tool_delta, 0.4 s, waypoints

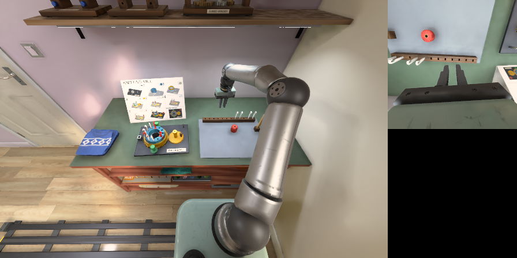R 182 539 649, 0 100 0, -99 0 -15, 17. Base. Head 0 50. Camera 723, 0 77 64, 100 0 0

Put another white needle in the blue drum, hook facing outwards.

R494394509500500512500 B500499500
